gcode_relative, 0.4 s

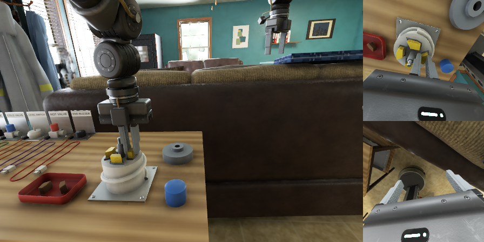R 487 -334 316, 0 0 -100, 0 -100 0, 110. L 500 348 104, 0 0 -100, -70 -72 0, 13. Camera 105 500 311, 74 -59 -33, -64 -77 -5

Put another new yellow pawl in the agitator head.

T2 G91 G1 X0.0 Y0.0 Z0.0 A0.0 B0.0 C0.0 S27.7
